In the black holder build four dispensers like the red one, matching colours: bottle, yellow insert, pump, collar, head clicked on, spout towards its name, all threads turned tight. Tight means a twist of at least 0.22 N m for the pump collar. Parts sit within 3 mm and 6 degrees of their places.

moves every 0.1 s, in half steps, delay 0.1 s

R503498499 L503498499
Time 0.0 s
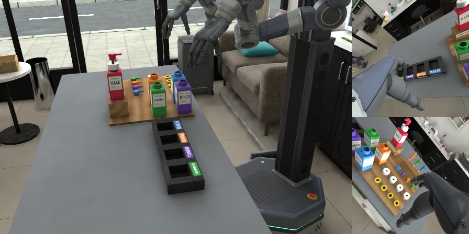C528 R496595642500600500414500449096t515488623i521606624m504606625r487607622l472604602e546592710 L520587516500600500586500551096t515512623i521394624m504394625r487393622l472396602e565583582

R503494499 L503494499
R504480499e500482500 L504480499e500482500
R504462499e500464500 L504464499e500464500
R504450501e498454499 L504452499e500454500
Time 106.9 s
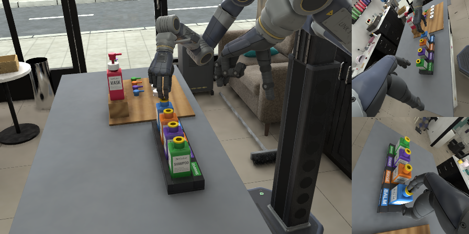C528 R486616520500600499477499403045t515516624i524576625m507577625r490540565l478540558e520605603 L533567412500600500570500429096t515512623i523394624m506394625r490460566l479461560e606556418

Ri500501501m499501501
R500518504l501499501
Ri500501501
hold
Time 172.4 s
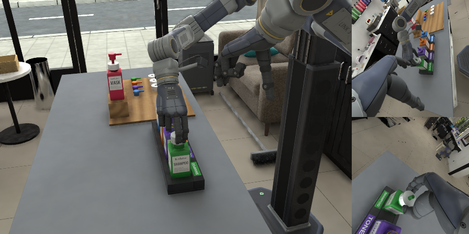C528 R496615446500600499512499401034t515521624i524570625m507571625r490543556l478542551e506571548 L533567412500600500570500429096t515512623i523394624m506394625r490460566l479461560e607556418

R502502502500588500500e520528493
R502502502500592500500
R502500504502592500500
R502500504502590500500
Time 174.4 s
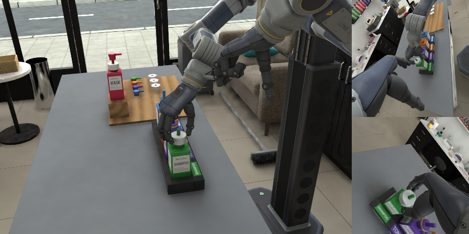C528 R496616446501600500422500438048t515514625i524577625m507577626r490542557l478541552e513574542 L532567412500600500570500429096t515512623i523394624m506394625r490460566l479461560e606556418

R500496502498412500500t500499500l500500502
R500496500498414500500r500499505l500500502e481488515
R500496502498416500500r500500502
R500496504498418502500r500500502
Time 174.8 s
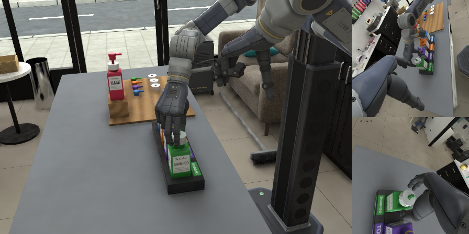C528 R496615446501600500477500403061t515509624i524584625m507585625r490540564l478540556e507575549 L533567412500600500570500429096t515512623i523394624m506394625r490460566l479461560e607556418

R502488502498438500500l500500502
R502478502498470500500
R502464510
R499450522
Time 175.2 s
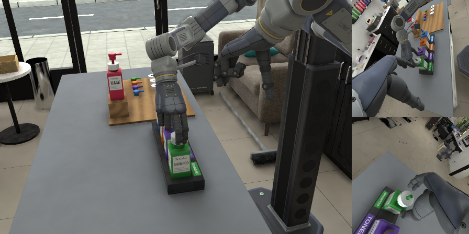C528 R496613446501600499521499402061t515509624i524584625m507585625r490540566l478539559e507571546 L533567412500600500570500429096t515512623i523394624m506394625r490460566l479461560e607556418

R494448546e470494535
R488460578
R485474599500504500500
R485482607500506500500
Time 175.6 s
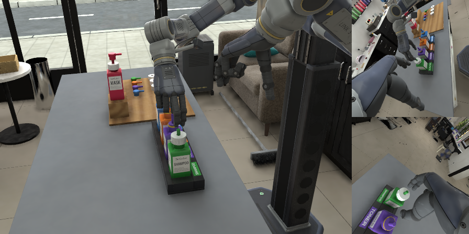C528 R494603455500600499521499402061t515509624i524584625m507585625r490540566l478540559e501571555 L533567412500600500570500429096t515512623i523394624m506394625r490460566l479461560e607556418

R485490607502508500500
R485496605502508498500e490530584
R485498605502510498500e496528586
R485500607502512500500
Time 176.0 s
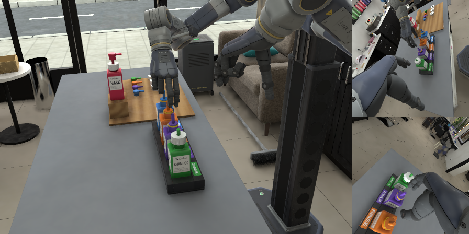C528 R491601478500600498515498401061t515509624i524584625m507585625r490540566l478540559e497579574 L533567412500600500570500429096t515512623i523394624m506394625r490460566l479461560e607556418

R485500607502512500500
R485500607502514500500
R485500607502514498500
R483500607502514498500e526526575
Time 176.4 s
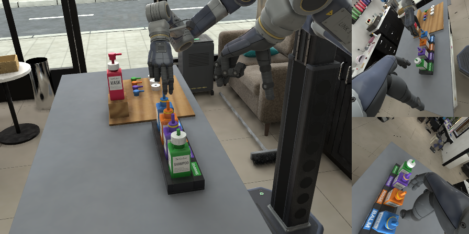C528 R487600501500600499506499400061t515509624i524584625m507585625r490540566l478540559e500587593 L533567412500600500570500429096t515512623i523394624m506394625r490460566l479461560e607556418

R483504605502516500500e533524574
R485510605502516500500
R485520603500516500500
R483532601500516500500e559530563
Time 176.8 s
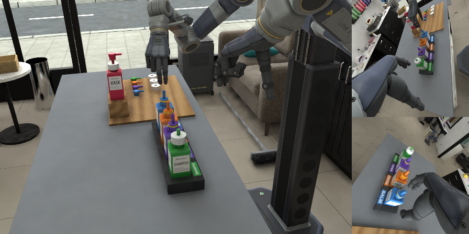C528 R484601524500600499494499400061t515509624i524584625m507585625r490540566l478540559e508593609 L533567412500600500570500429096t515512623i523394624m506394625r490460566l479461560e607556418

R485538599502514500500e561526559
R485540597502514498500e566528543
R485540597502514498500e571530531
R485540597502514500500e569526523
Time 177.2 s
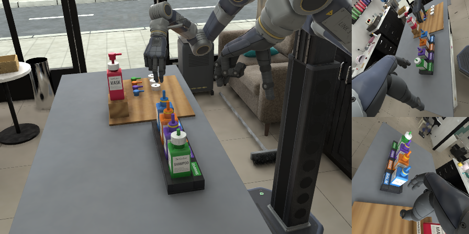C528 R480609545500600499482499402061t515509624i524584625m507585625r490540566l478540559e523601621 L533567412500600500570500429096t515512623i523394624m506394625r490460566l479461560e607556418

R486540595502514500500e567524517
R485540597500514500500e562520511
R485540597500512500500e554516509
R485540597502510500500e546512508
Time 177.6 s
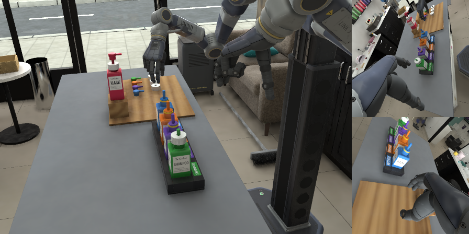C528 R477618566500600499472499404061t515509624i524584625m507585625r490540566l478540559e538606624 L533567412500600500570500429096t515512623i523394624m506394625r490460566l479461560e607556418

R485540597502510500500e538506508
R485540597502510500500
R485540597502508500500
R485540597500506500500
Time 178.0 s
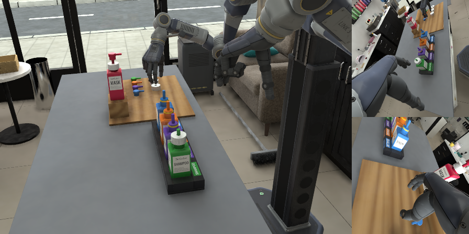C528 R473627587500600500465500406061t515509624i524584625m507585625r490540566l478540559e547608626 L533567412500600500570500429096t515512623i523394624m506394625r490460566l479461560e606556418

R488538590500506500500
R488534580
R491528564
R494524550
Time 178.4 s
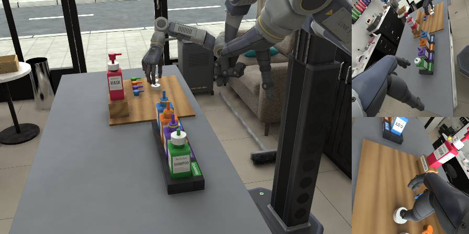C528 R470636606500600499461500408061t515509624i524584625m507585625r490540566l478540559e549607628 L533567413500600500570500429096t515512623i523394624m506394625r490460566l479461560e606556418

R497522532e501494512
R497516520
R500508510
hold
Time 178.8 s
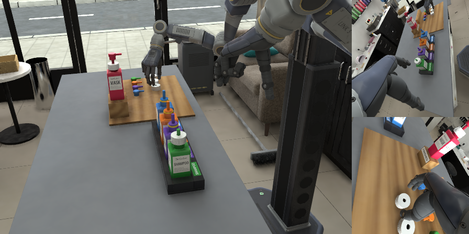C528 R469641614500600500461500408061t515509624i524584625m507585625r490540566l478540559e549606631 L532567413500600500570500429096t515512623i523394624m506394625r490460566l479461560e606556418

R502500500
hold
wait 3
R502500498
hold
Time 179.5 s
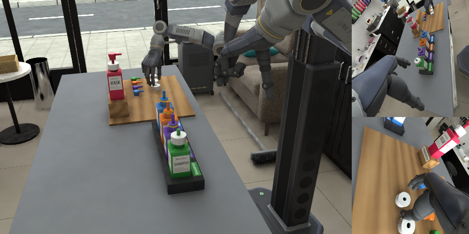C528 R469641615500600500461500408061t515509624i524584625m507585625r490540566l478540559e549606631 L533567413500600500570500429096t515512623i523394624m506394625r490460566l479461560e606556418

hold
hold
R502510502t500508500i500491500m500492500
R502522502t500512500i500488500m500488500
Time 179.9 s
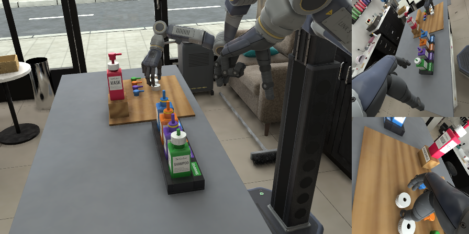C528 R469641614500600500461500408061t515509624i524584625m507585625r490540566l478540559e549606630 L533567413500600500570500429096t515512623i523394624m506394625r490460566l479461560e606556418

R502528502t500511500i500488500m500488500
R502526500t500509500i500495500m500495500
R502516500t500503500i500497500m500496500
R502508500t500501500m500498500
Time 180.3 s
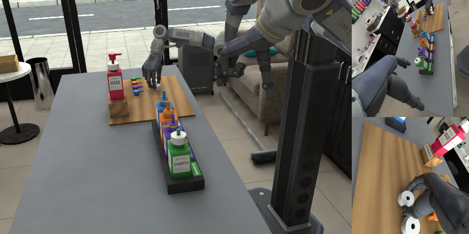C528 R469646614500600500461500408037t515520625i524572625m507573625r490540566l478540559e550607629 L532567413500600500570500429096t515512623i523394624m506394625r490460566l479461560e606556418

Rt501505498i499496499m500496498r500500498l501500499
Rt501511498i499494499m500494498r500500497l501500497
Rt501513497
Rt501513498i499494499m499494499r500500497l501500498
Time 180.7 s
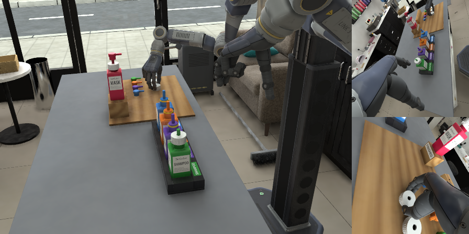C528 R469647614500600500461500408035t515520624i524570625m507571625r490540564l479540557e550607629 L533567413500600500570500429096t515512623i523394624m506394625r490460566l479461560e606556418

Rr500500497l500500498
Rr500500497l500500498
Rr500500497l500500498
hold
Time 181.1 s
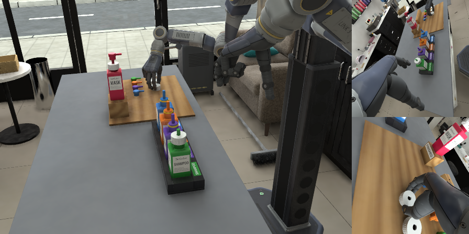C528 R469647614500600500461500408035t515521624i523570625m506571625r491540560l479540554e550607629 L533567412500600500570500429096t515512623i523394624m506394625r490460566l479461560e606556418

Rr500501497l500501498
hold
R500500502
R500488500t500513498r499501499l500501499
R502476496
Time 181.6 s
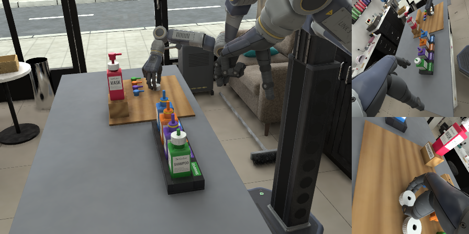C528 R469647614500600500461500408035t515521624i523570625m506571625r491541557l479541552e550607629 L533567412500600500570500429096t515512623i523394624m506394625r490460566l479461560e606556418

R505462480
R508454462r500502499
R511454436500496500500
R512456416500492500500e492502492
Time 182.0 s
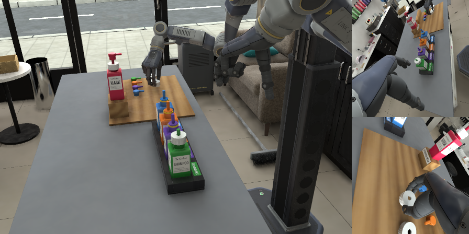C528 R469640610500600500461500408035t514521624i523570625m506571625r490542556l478542551e550607628 L532567413500600500570500429096t515512623i523394624m506394625r490460566l479461560e606556418

R512458406500488500500e484498495
R512458406500484500500
R514458409498480500500
R514458409498478500500
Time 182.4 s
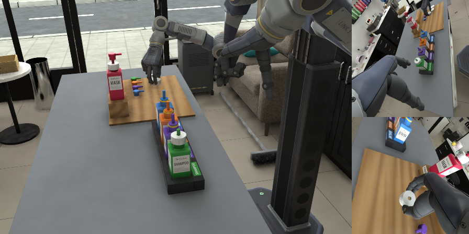C528 R472631590500600501469501405035t514521624i523570625m506571625r490543556l478542551e546607627 L533567412500600500570500429096t515512623i523394624m506394625r490460566l479461560e606556418

R514458409500474500500
R514458409500472500500
R514458409498470500500e432472497
R512458408498468500500e426468493
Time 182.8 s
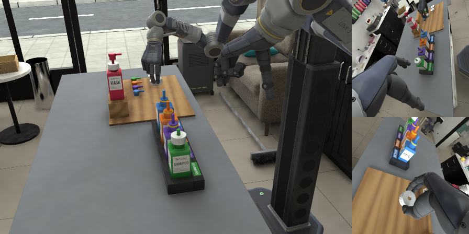C528 R475621570500600501488501401035t514521624i523570625m506571625r490543556l478542551e535604626 L533567412500600500570500429096t515512623i523394624m506394625r490460566l479461560e606556418

R512458408498468500500e423466480
R514458409498468500500e421464470
R514458409498466500500e422460460
R514458409498466500500e424456450
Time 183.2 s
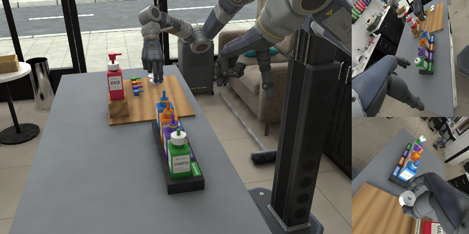C528 R477612549500600500512500401035t514521624i523570625m506571625r490543556l478542551e518596622 L532567412500600500570500429096t515512623i523394624m506394625r490460566l479461560e606556418

R514458409498466500500
R514460409498466500500
R514464407498466502500
R514470407498466502500
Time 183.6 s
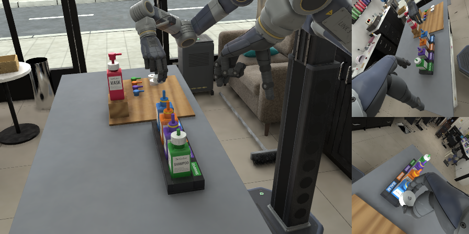C528 R480603528501600500538500407035t514521624i523570625m506571625r490543556l478542551e502586609 L533567412500600500570500429096t515512623i523394624m506394625r490460566l479461560e607556418

R514482405500466500500
R515492401500468500500e470454407
R515496401498472500500e480454405
R515496401498476500500
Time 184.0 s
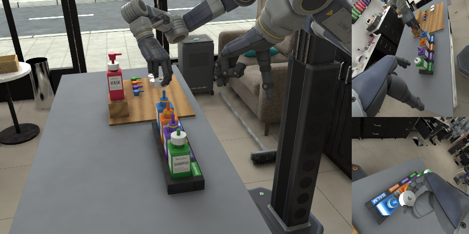C528 R483599507501600501560500420035t514521624i523570625m506571625r490543556l478542551e494576589 L533567412500600500570500429096t515512623i523394624m506394625r490460566l479461560e607556418

R515498403498478502500
R514498405498482502500
R512498412498488502500
R511498426498492500500
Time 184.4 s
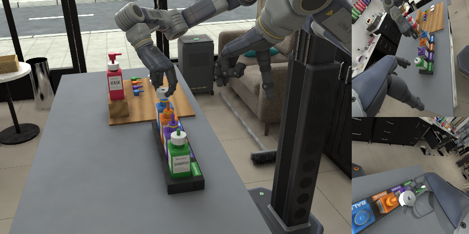C528 R486599484501600500573500431035t514521624i523570625m506571625r490543556l478542551e494567567 L533567412500600500570500429096t515512623i523394624m506394625r490460566l479461560e607556418

R509500444500494500500
R508502458
R505502474
R503502486
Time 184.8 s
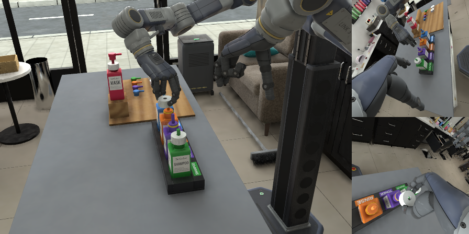C528 R487599470501600501576500435035t514521624i523570625m506571625r490543556l478542551e499560551 L533567412500600500570500429096t515512623i523394624m506394625r490460566l479461560e607556418

R502500494
R502500500498500502500
hold
hold
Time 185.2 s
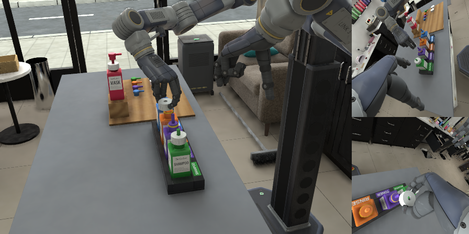C528 R488600468500600500576500435035t514521624i523570625m506571625r490543556l478542551e501558549 L533567412500600500570500429096t515512623i523394624m506394625r490460566l479461560e607556418

hold
hold
R504498506
hold
hold
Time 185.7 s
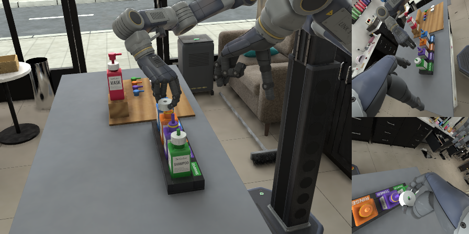C528 R488600468500600500576500435035t514521624i523570625m506571625r490543556l478542551e500559549 L533567412500600500570500429096t515512623i523394624m506394625r490460566l479461560e607556418

R502498504
hold
hold
R514506505
R524514505
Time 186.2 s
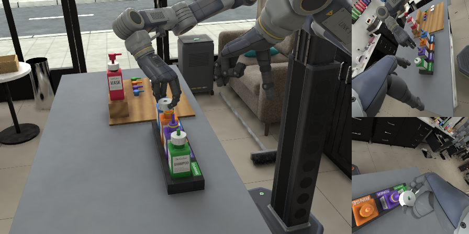C528 R488600468500600500576500435035t514521624i523570625m506571625r490543556l478542551e500559550 L533567412500600500570500429096t515512623i523394624m506394625r490460566l479461560e607556418

R524524505
R520528505498500500500e499520512
R514530505e500516510
R508526504t500512498m501493498
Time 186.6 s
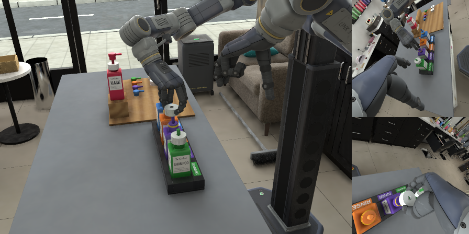C528 R492606468500600499576499435035t514521624i523570625m506571625r490543556l478542551e500564552 L533567412500600500570500429096t515512623i523394624m506394625r490460566l479461560e607556418

R504520502
R502512502
R502510502
R502510504
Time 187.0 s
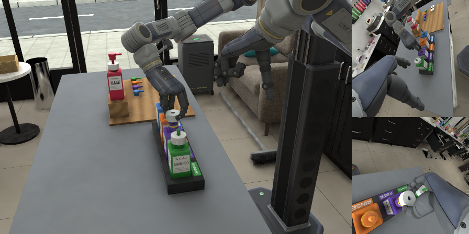C528 R493610468500600499576499435035t514521624i523570625m507571625r490543556l478542551e500566553 L533567412500600500570500429096t515512623i523394624m506394625r490460566l479461560e607556418

R502512504
R502514504
R502514502
R502512502
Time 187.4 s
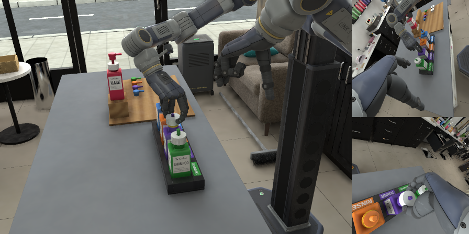C528 R492613469500600499576499435035t514521624i523570625m507571625r490543556l478542551e501568553 L533567412500600500570500429096t515512623i523394624m506394625r490460566l479461560e607556418

R502508502
R502506504
hold
hold
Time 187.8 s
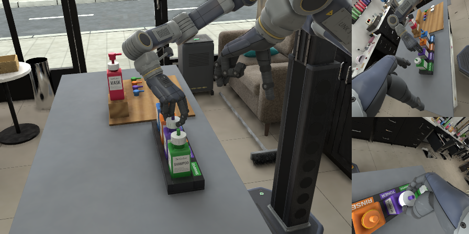C528 R493615468500600499576499435035t514521624i523570625m507571625r490543556l478542551e501568553 L533567412500600500570500429096t515512623i523394624m506394625r490460566l479461560e607556418

R502500504500518500500t502515497i500493499
R502500504500536500500t502517496i499492498m499492497
R502500504500556500500
R502502502500572498500t503517496e489536560
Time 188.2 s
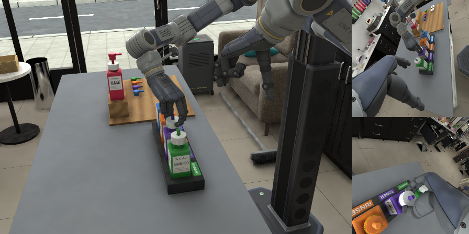C528 R492615468500600499563499422034t513521624i524570625m507571625r490543556l478542551e500572557 L533567412500600500570500429096t515512623i523394624m506394625r490460566l479461560e607556418

R502502502500584498500e504548552
R502502502500592500500e524562533
R502500502500594500500
R502500502500594498500
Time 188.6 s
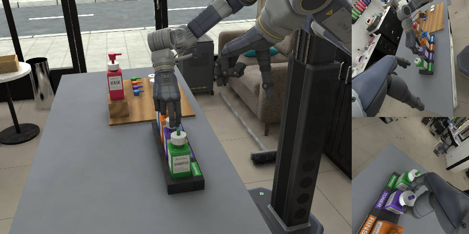C528 R492615468500600499504499400034t514521624i523570625m506571625r490543556l478542551e501582568 L533567412500600500570500429096t515512623i523394624m506394625r490460566l479461560e607556418

R500502502500598498500
R502502502500602500500
R500500502502604500500
R500500502502604500500
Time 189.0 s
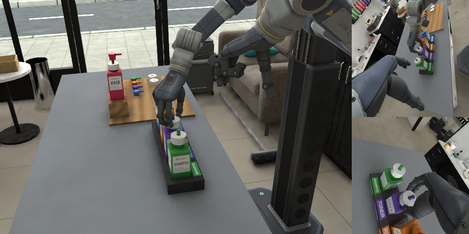C528 R492615468501600498436499423034t514521624i523570625m506571625r490543556l478542551e506588566 L533567412500600500570500429096t515512623i523394624m506394625r490460566l479461560e607556418

R500502502502606500500
R500500502502606500500
R502500504502578500500
R504500504502536500500
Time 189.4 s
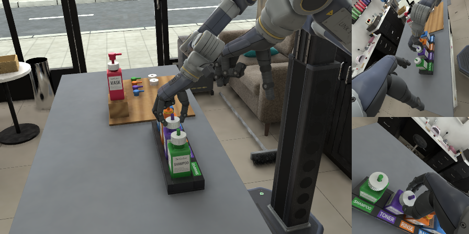C528 R492615468500600498401500488034t514521624i523570625m506571625r490543556l478542551e513585550 L533567412500600500570500429096t515512623i523394624m506394625r490460566l479461560e607556418

hold
hold
hold
hold
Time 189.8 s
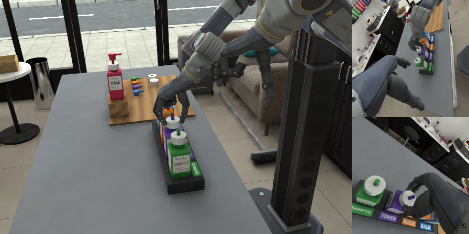C528 R492615468500600499400500497034t514521624i523570625m506571625r490543556l478542551e515583546 L532567412500600500570500429096t515512623i523394624m506394625r490460566l479461560e607556418

Rt502516496m500492498
R502500502500494500500t501508499i500496499m500496499e492496506
R502500504500486500500t500499500i500501500m499500500
R502498504498470500500t500498500i500502500m500502500
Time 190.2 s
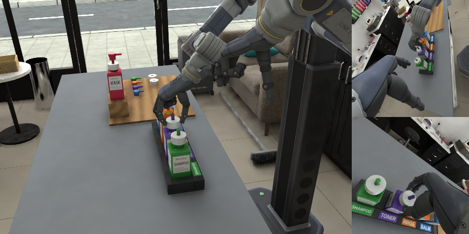C528 R492615468500600499400500494035t515521624i524571625m506571625r490543556l478542551e515583547 L533567412500600500570500429096t515512623i523394624m506394625r490460566l479461560e607556418

R500498504500452500500t499498500i500503500m500503500
R500498504500426500500t499497500i500503500m500504500
R502498502500404500500t500492500i500508500m500508500r500499502l500499502
R502498504498396500500t500491500i500511500m500510500r500499504l501497503e467510571
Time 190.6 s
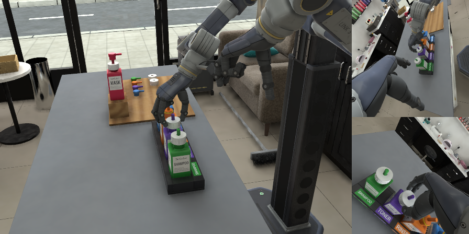C528 R492615468500600500413500451042t514517624i524574625m506575625r490543556l478541551e511586556 L533567412500600500570500429096t515512623i523394624m506394625r490460566l479461560e607556418

R502496504498396500500r500497505l501498505
R500494502498398502500r500499506
R500496500498400502500l500499503
R500496502498402500500r500500504l500500502
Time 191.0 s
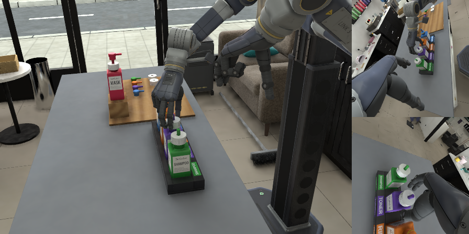C528 R492615468500600500472500404060t514509624i524584625m506584625r490540563l479539557e504587568 L532567412500600500570500429096t515512623i523394624m506394625r490460566l479461560e607556418

R500496502498404500500l500500502e479460481
R500496502500402500500
R500496502500400500500t501500500l500500501
R504488502498422500500
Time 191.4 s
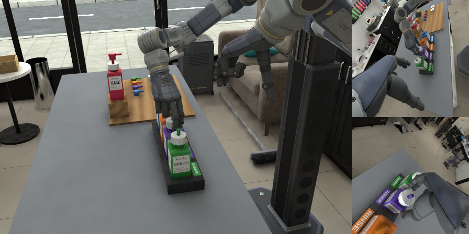C528 R492615468500600500543500410060t514509624i524585625m506584625r490540566l479539559e500579565 L532567412500600500570500429096t515512623i523394624m506394625r490460566l479461560e607556418

R504476502498462500500
R501462512
R497450528
R493452554e478498543
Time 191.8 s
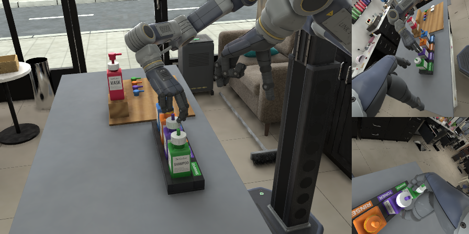C528 R492609469500600499565499424060t515509624i524585625m506584625r490540566l478539559e500572557 L533567412500600500570500429096t515512623i523394624m506394625r490460566l479461560e607556418

R488464582500504500500e475512571
R485478601500508500500
R485484607500512500500
R487488608500516498500e498532592
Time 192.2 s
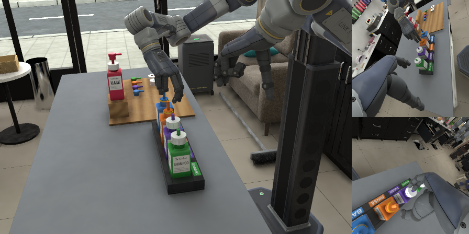C528 R489602487500600499562499422060t515509624i524585625m506584625r490540566l478539559e496575572 L532567412500600500570500429096t515512623i523394624m506394625r490460566l479461560e607556418

R485492607500518498500e501524596
R485496609502520500500e510524595
R485498609502524500500e520530587
R485504607502526498500e530534582
